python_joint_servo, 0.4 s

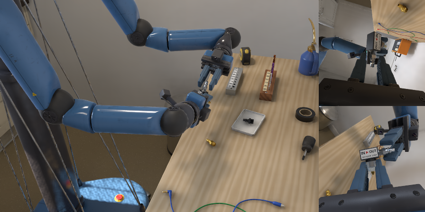R joints -11 10 81 70 -72 20, 525 70 133, 15 94 -32, 25 28 93, 20. L joints 13 20 72 74 -111 -87, 515 112 170, -14 -95 -27, 99 -11 -12, 27. Torso joints 779. Camera 734 -799 769, -32 74 -59, 94 35 -6
right.servo_j([-0.184, 0.178, 1.420, 1.220, -1.258, 0.343])
right.gripper.move(0.020)
left.servo_j([0.231, 0.349, 1.264, 1.293, -1.940, -1.511])
left.gripper.move(0.027)
torso.move(0.779)

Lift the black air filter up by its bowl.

right.servo_j([-0.261, 0.103, 1.673, 0.860, -1.162, 0.280])
right.gripper.move(0.000)
left.servo_j([0.152, 0.207, 1.696, 0.907, -1.841, -1.495])
